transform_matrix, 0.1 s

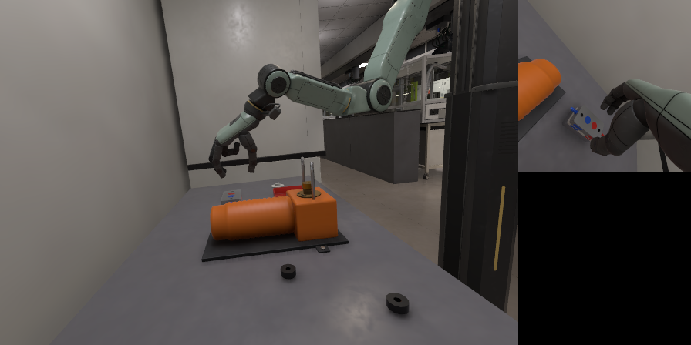R 639 335 148, 9 -29 -95, 96 30 0, 64, tips 19 15 149, 31 98 150, 8 97 150, -13 49 80. Camera 391 964 260, 27 -94 -19, -96 -26 -10
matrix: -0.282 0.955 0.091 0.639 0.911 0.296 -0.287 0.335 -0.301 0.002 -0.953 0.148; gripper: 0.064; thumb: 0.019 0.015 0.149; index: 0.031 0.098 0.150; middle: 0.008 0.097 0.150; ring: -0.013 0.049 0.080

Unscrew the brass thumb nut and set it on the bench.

matrix: -0.240 0.968 0.078 0.599 0.919 0.252 -0.302 0.354 -0.312 -0.001 -0.950 0.173; gripper: 0.045; thumb: 0.019 0.026 0.149; index: 0.031 0.087 0.150; middle: 0.008 0.087 0.150
